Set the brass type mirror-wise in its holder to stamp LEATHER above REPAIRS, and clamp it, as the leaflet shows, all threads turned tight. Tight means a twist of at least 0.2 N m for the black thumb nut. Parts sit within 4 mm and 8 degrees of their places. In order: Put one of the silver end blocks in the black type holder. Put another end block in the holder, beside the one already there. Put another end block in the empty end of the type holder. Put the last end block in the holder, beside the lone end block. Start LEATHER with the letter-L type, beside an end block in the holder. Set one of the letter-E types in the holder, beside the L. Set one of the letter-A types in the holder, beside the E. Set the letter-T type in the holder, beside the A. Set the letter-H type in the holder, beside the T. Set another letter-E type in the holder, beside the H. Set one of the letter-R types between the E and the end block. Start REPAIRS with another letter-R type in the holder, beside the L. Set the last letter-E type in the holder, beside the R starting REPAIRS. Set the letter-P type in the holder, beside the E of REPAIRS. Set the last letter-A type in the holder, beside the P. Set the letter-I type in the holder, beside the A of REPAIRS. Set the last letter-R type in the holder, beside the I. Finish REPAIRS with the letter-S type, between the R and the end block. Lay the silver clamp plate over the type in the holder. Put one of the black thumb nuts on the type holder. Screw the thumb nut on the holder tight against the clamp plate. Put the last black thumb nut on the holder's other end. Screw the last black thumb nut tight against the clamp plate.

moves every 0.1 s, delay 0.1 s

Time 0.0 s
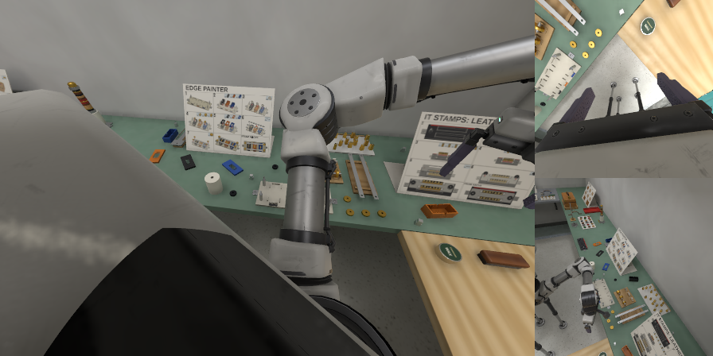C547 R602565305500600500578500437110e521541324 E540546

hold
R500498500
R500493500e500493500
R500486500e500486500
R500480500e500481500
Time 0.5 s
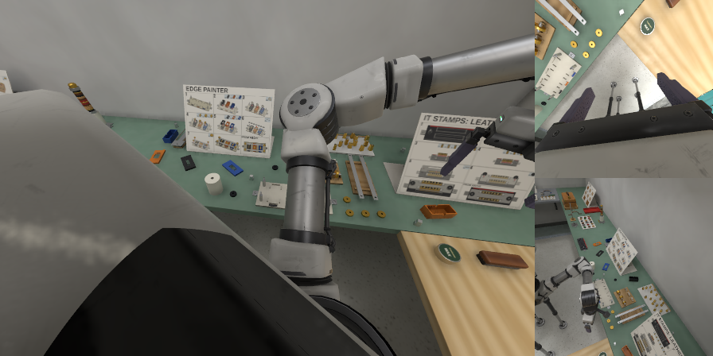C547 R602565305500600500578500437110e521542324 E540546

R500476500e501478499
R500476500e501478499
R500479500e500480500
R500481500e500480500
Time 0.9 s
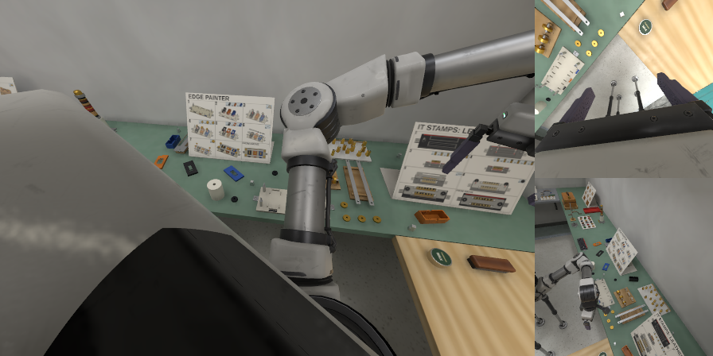C547 R602563305500600500578500437110e521541323 E540546

R500481500e500480500
R500480500e500480500
R500480500e500480500
R500481500e500480500
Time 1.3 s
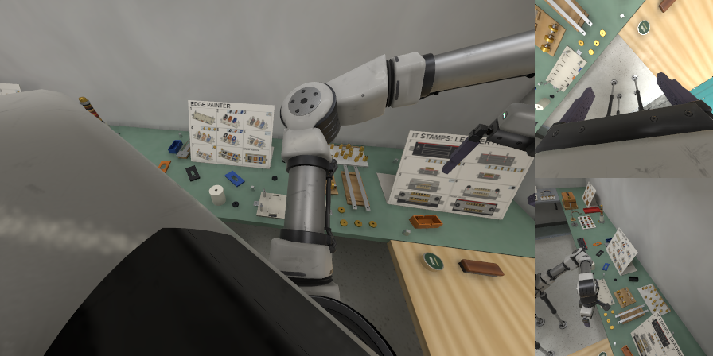C547 R602563305500600500578500437110e521541323 E540546

R500481500e500480500
R500480500e500480500
R500480500e500480500
R500482500e500481501
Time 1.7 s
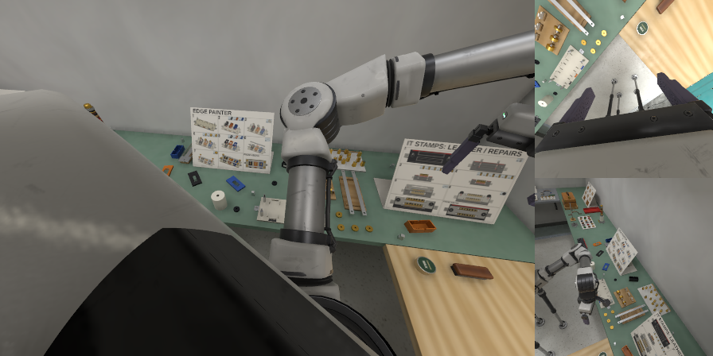C547 R602563305500600500578500437110e521541323 E540546

R500486500e499483502
R500492500e499489501
hold
hold
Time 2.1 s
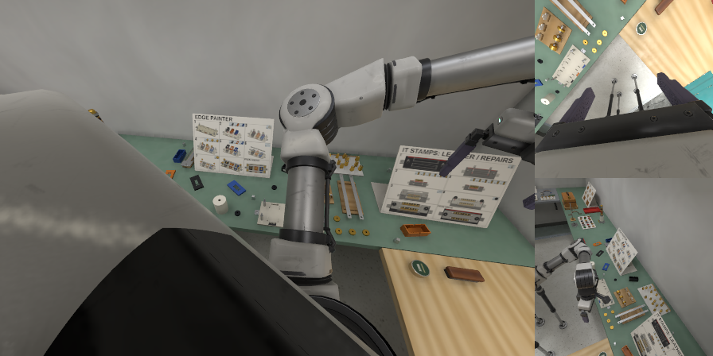C547 R602566305500600500578500437110e521541324 E540546

hold
hold
hold
R489510504500497500490
R477522508500493499500
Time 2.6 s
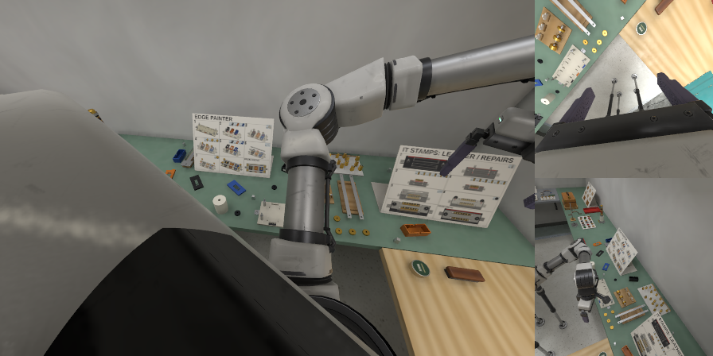C547 R602566306500600500578500438110e521541324 E540546

R466530511500488499500
R461534513500483500500
R459537513500480500500
R458537513500479500500
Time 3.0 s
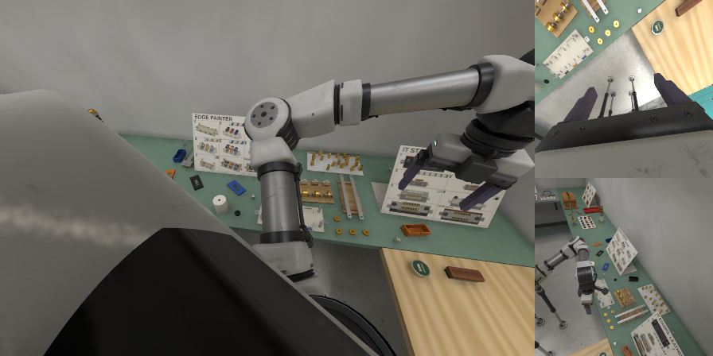C547 R586580310500600501590500456100e505548326 E540546

R458537514499479500500
R459537514499479500500
R460536513500481501500e454515487
R463533512500484501500
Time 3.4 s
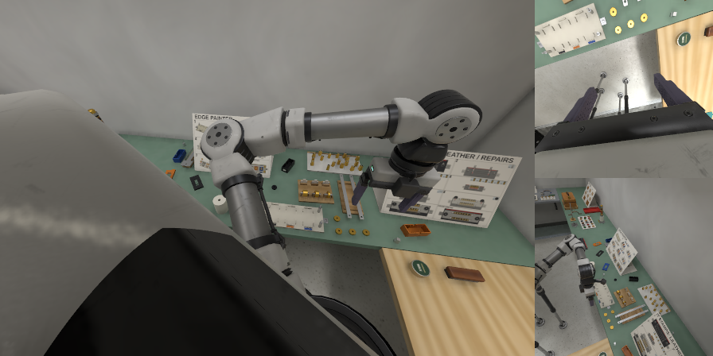C547 R568596316501600500599499486100e483557324 E540546

R470526509500489500500
R479518507500493500500
R489510504
hold
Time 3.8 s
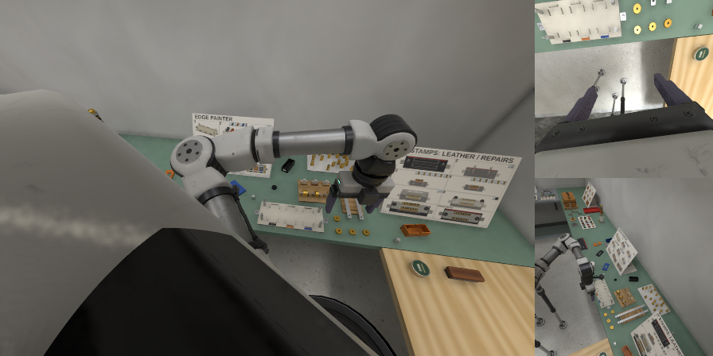C547 R556607319500600500600500501100e468563318 E540546

hold
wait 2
B502501505
B507503513
B512506522
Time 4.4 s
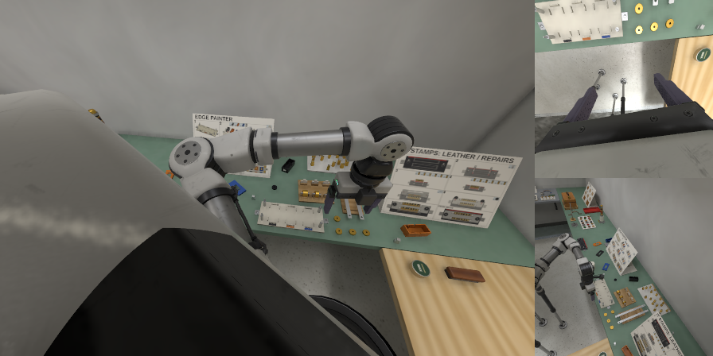C547 R556607320500600500600500501100e467564318 E540546

B517509531
B521512540
B525514548
B529516555
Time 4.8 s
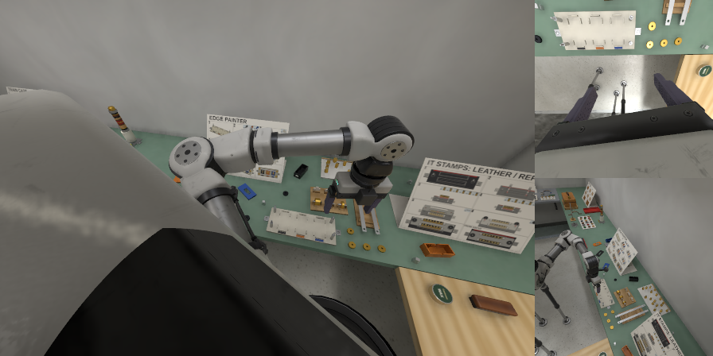C547 R556607320500600500600500501100e467563318 E540546

B532518561
B534519566
B536521571
B538522574
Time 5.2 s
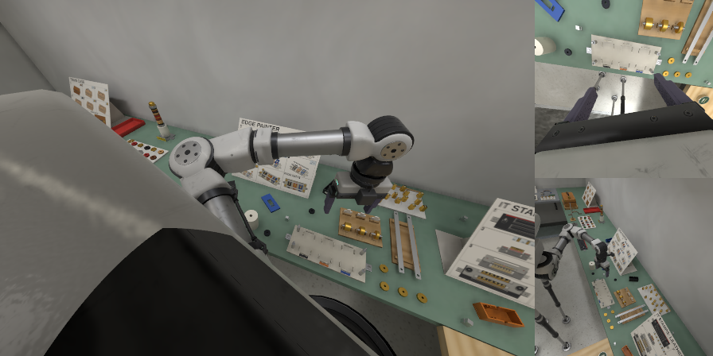C547 R556607320500600500600500501100e467563318 E540546

B540523576
B540523577
B540524578
B539523577
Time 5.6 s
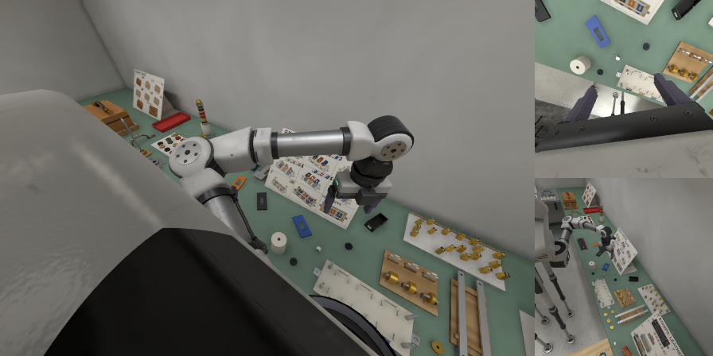C547 R556607320500600500600500501100e467563318 E540546

B538522574
B537521571
B535520567
B532518561
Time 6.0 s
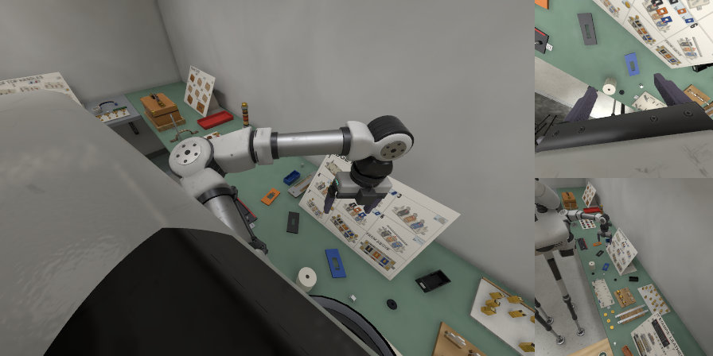C547 R556607320500600500600500501100e467564318 E540546

B528516555
B525514548
B521511540
B517509532
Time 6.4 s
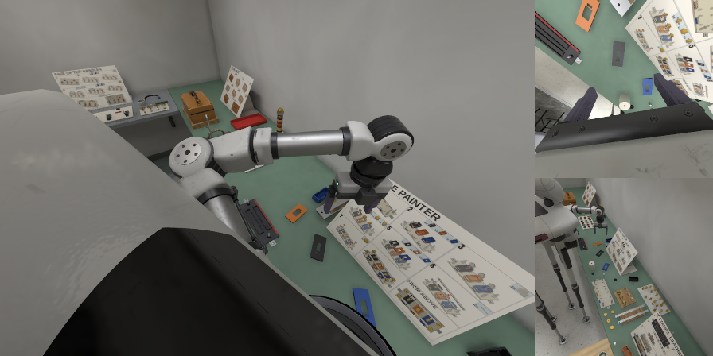C547 R556607320500600500600500501100e467564318 E540546

B512506523
B507504514
hold
hold
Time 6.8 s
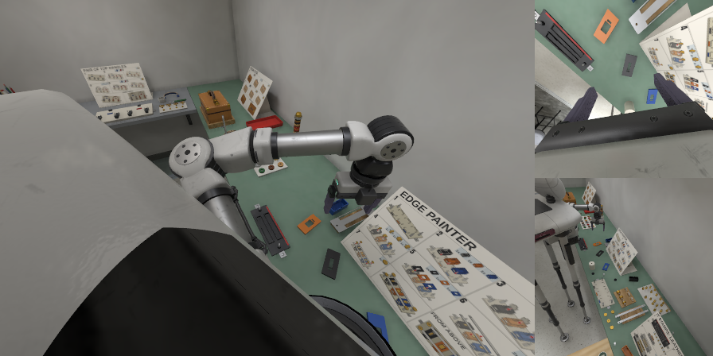C547 R556607319500600500600500501100e467563318 E540546

R498502500500499500500
R486511505500496500500
R471522510500491500500
R459531513500485500500
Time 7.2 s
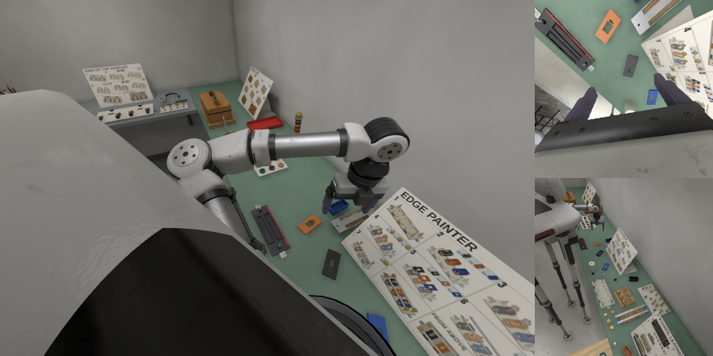C547 R553609320500600500600500504100e464565317 E540546

R453536515500480500500
R450539516500476500500
R450539517500475500500
R451538516500477500500
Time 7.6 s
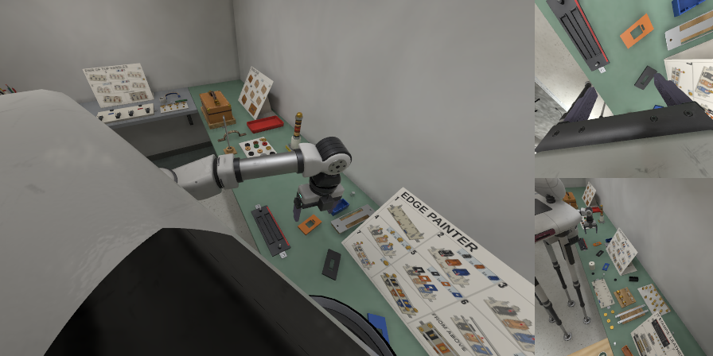C547 R534624326500600500595500532100e447575303 E540546

R454535515500480501500
R462529513501485501500
R472521509501491500500
R486511505500496500500
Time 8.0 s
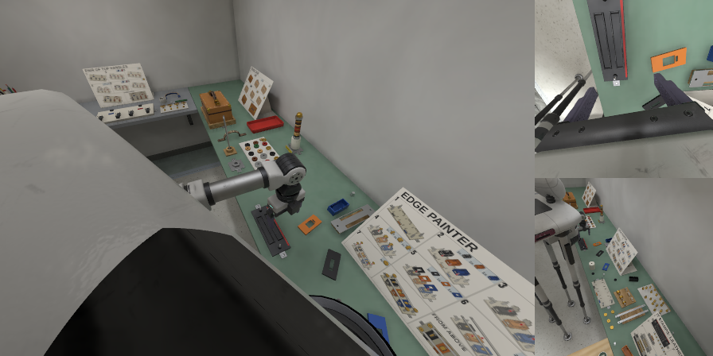C547 R514640333500600500581500559100e436582288 E540546

hold
R500500500
hold
hold
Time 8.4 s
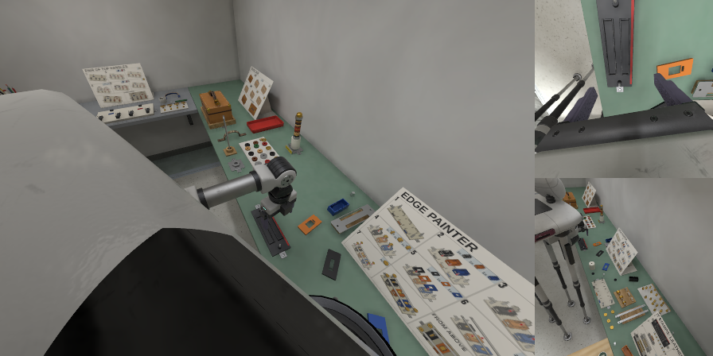C547 R510643334500600500579500562100e434584285 E540546

hold
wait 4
R500500501
hold
hold
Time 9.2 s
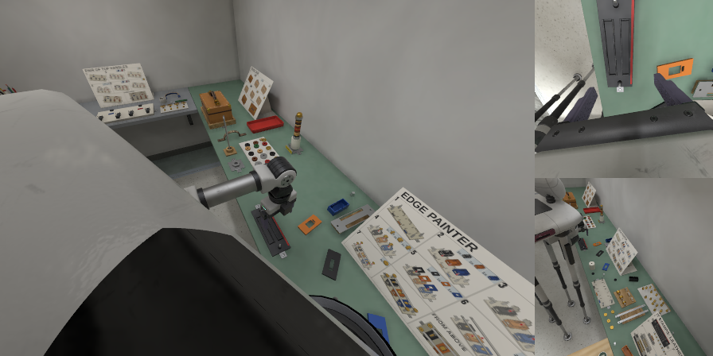C547 R510642334500600500579500562100e435583285 E540546

hold
E492500
E468500
E435500
E404500
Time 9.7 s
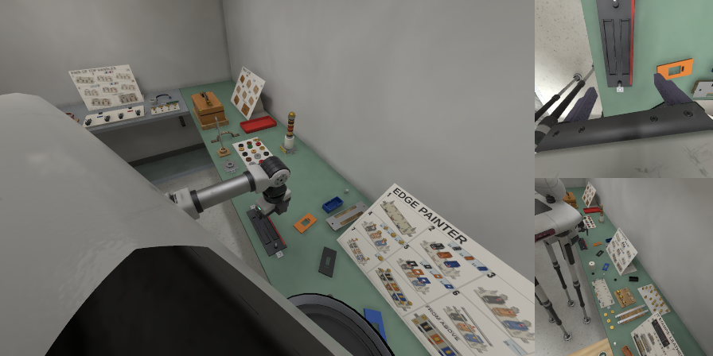C547 R503642334500600500574500567100e431583280 E536546

E386499
E386499
E406500
E440500
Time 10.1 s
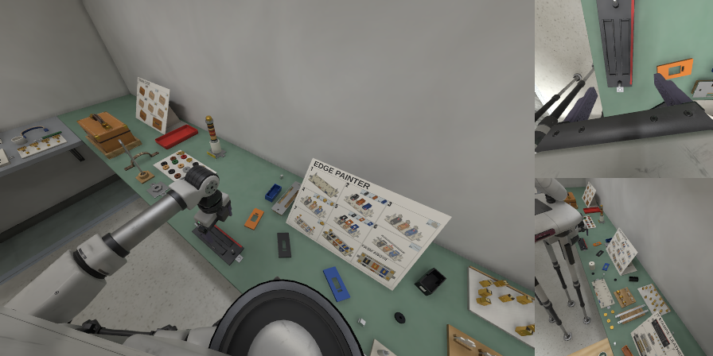C547 R455642322500600500536500593100e415584242 E509546

hold
hold
hold
hold
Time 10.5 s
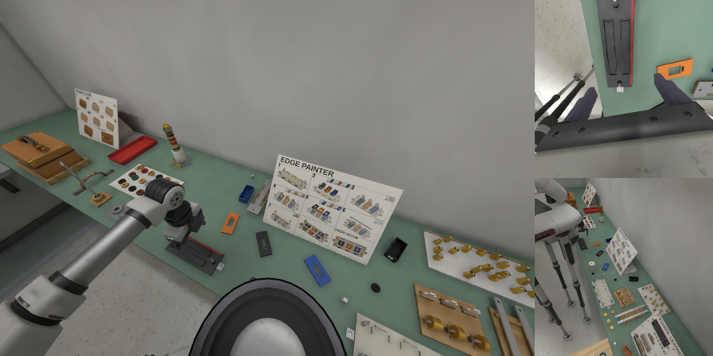C547 R442642314500600500521500598100e415584228 E500546

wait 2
R506502518500499500460
R514504537500497500460
R520506551500495500460
R522506559500494500500e501506568
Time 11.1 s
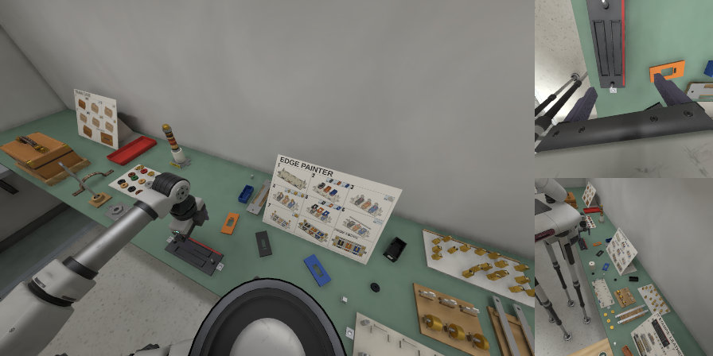C546 R444643322500600500519500598100e413584238 E500546

R523506562500493500460e506508568
R523507562501492500460e512505566
R523507563501492500460e517506563
R524507563501491500464
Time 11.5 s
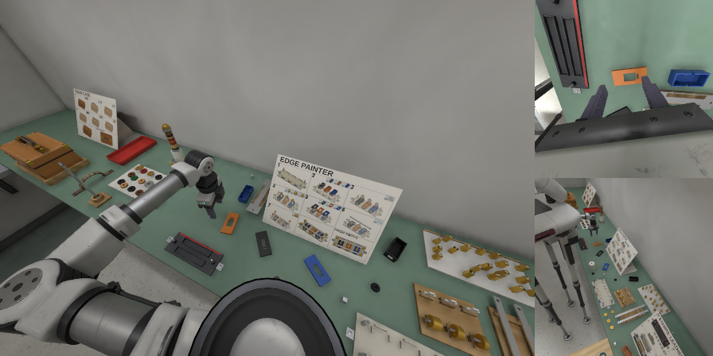C547 R454646349500600499509501600060e415586267 E500546

R524507563501491500500
R523506563501491501500
R523506563501492501500
R523507563501492500500
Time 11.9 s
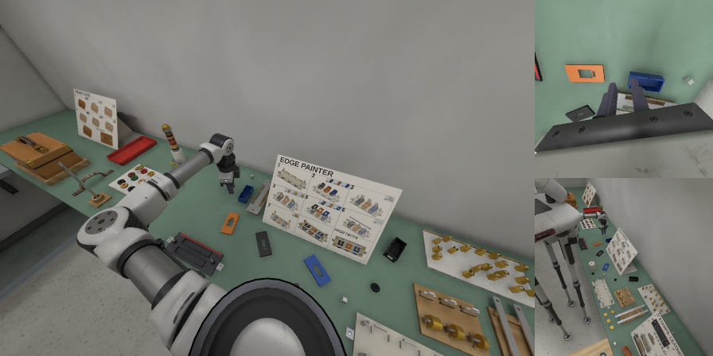C547 R464649376500600499495501600024e427588295 E500546

R522508561501493500500
R521509557501494500500
R515514541501496500500
R508519524501497501500
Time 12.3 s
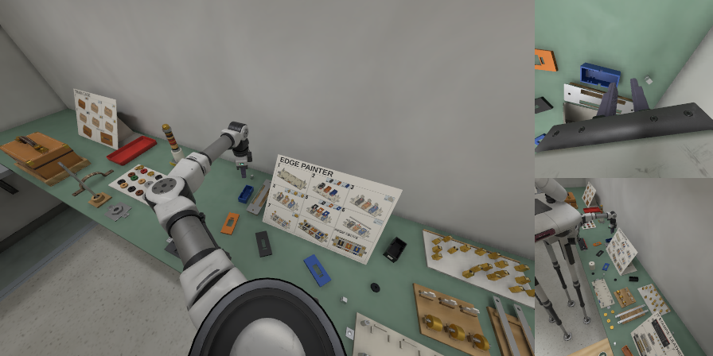C547 R473653403500600499485501599024e447589317 E500546

R501513511
hold
R499500500
hold
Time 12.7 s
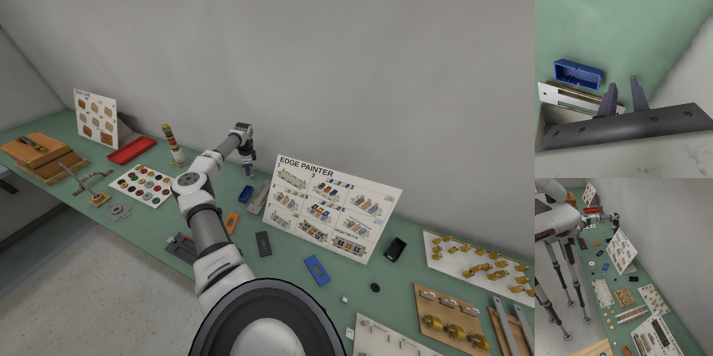C547 R475658409499600499482501598024e455591322 E500546

hold
hold
R499500500
R499500501
hold
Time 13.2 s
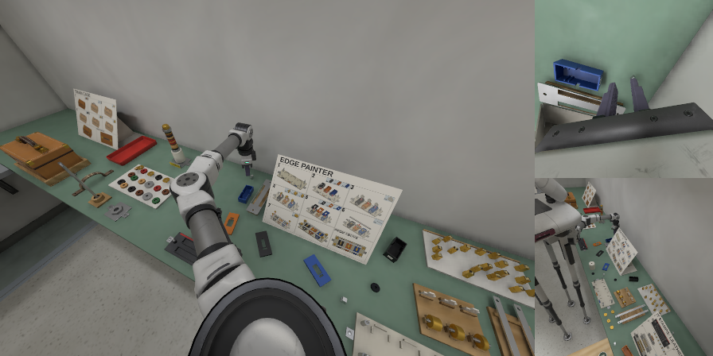C547 R475658409499600500482500598024e455591322 E500546

hold
hold
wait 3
R502501502500514499500
R504502505501529499500
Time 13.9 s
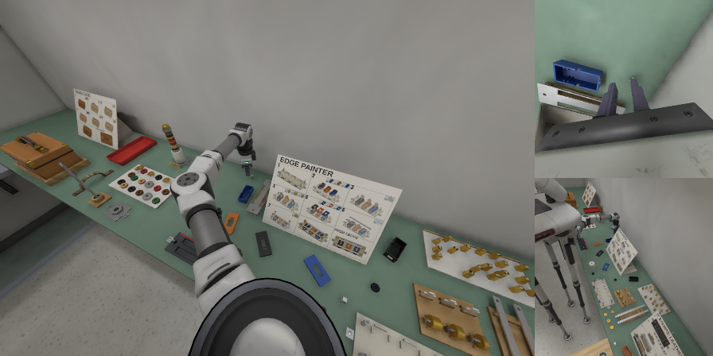C547 R475658409499600500485500599024e455591322 E500546

R505503506501534499500
R505505506500534500500
R505507506500534501500
R505509506500534500500
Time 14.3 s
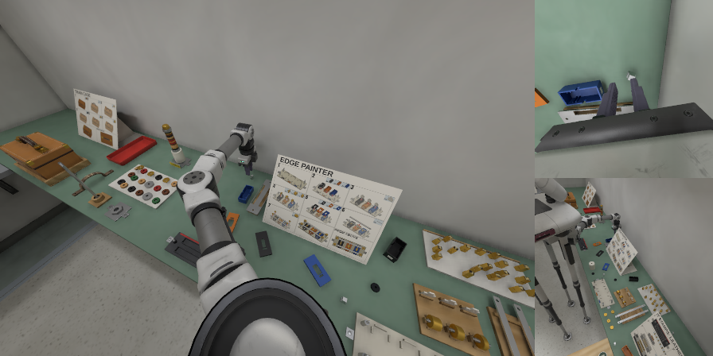C547 R477660412501600500535500594024e458591324 E500546

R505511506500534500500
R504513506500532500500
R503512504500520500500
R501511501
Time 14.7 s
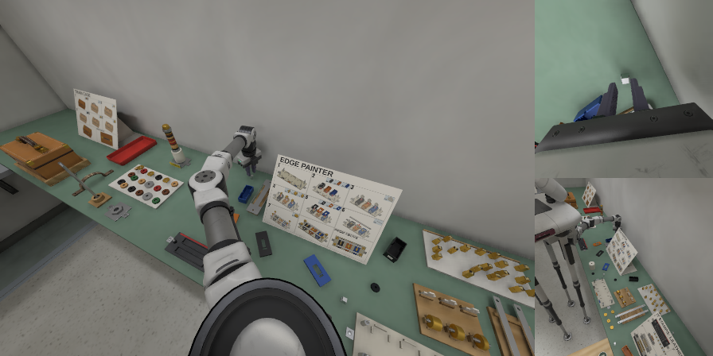C547 R479665415501600500574500567024e463593327 E500546

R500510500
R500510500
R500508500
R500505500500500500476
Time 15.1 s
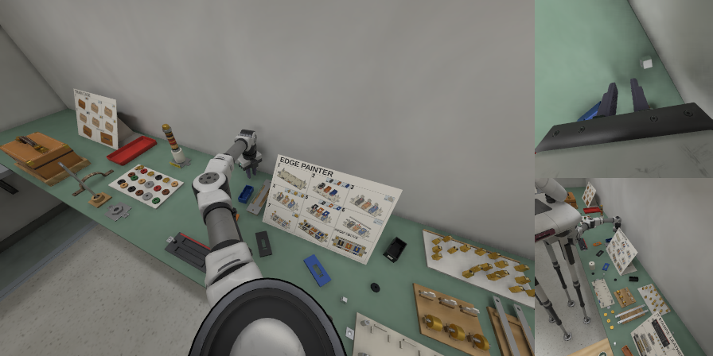C547 R479669415501600500576500565024e465595327 E500546

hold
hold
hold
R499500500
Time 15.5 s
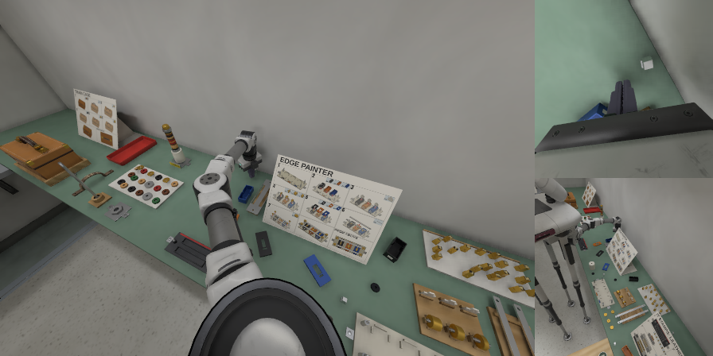C547 R479670415501600500576500565000e465596327 E500546

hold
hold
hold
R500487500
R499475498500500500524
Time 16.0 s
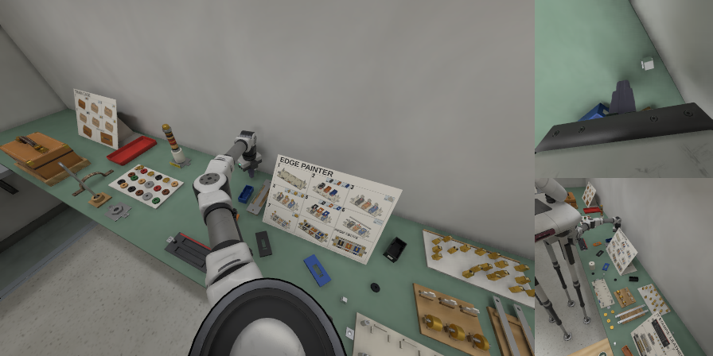C547 R479670415501600500576500565000e465596327 E500546

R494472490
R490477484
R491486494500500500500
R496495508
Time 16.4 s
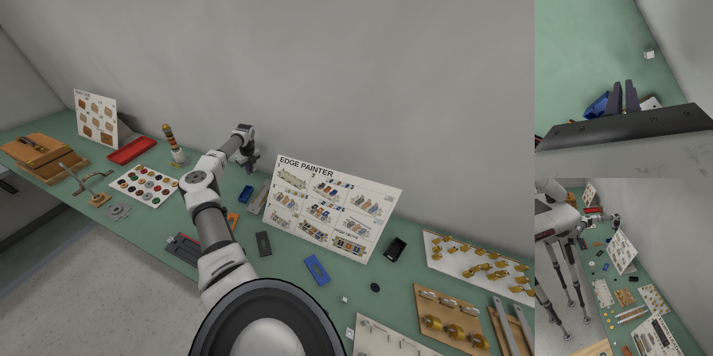C547 R477659411501600500576500565015e457591323 E500546

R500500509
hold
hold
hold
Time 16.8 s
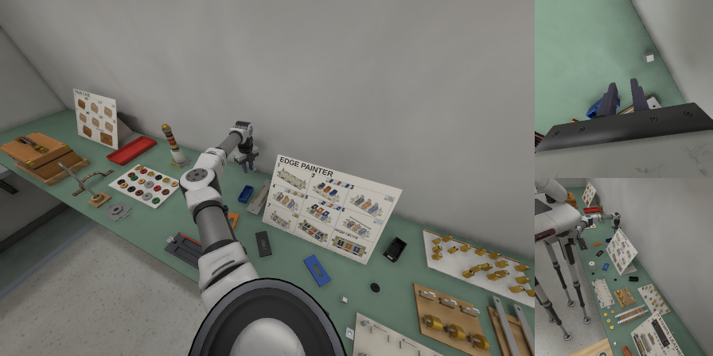C547 R476658413501600500576500565024e459590325 E500546

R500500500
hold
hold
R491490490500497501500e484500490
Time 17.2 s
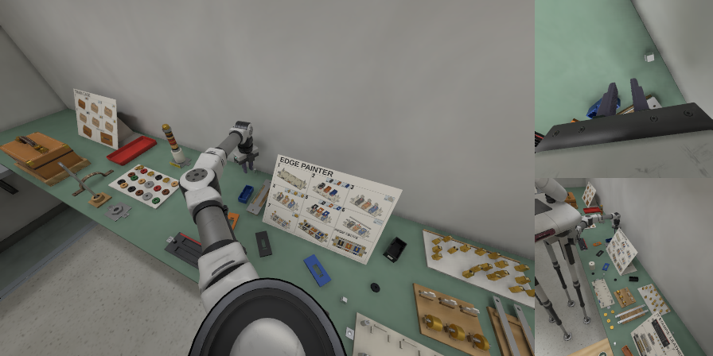C547 R476658413501600500576500565024e459590325 E500546

R482481477500495501500e467495481
R473481465500492500500
R469487457500490500500
R472491461500491500500
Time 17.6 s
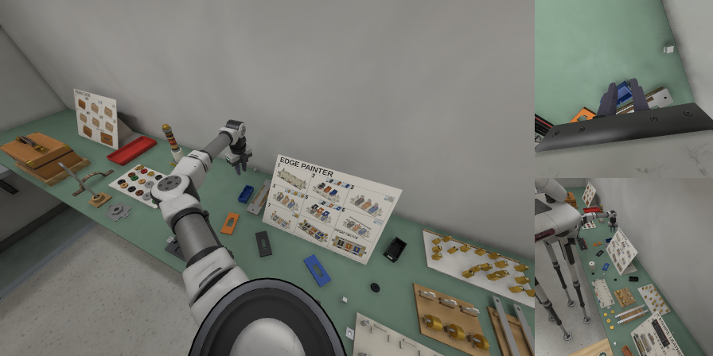C547 R467652402500600500569500572024e447588317 E500546

R479493471499494499500
R489496485
R496499495
hold
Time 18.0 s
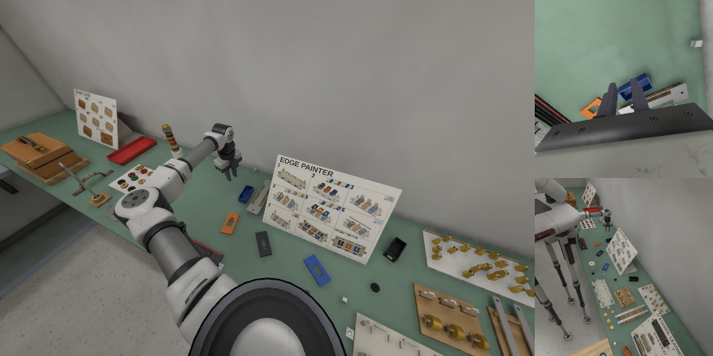C547 R460649391500600500564500577024e434587305 E500546

R500500500
B501501500
B504506494
B509514483
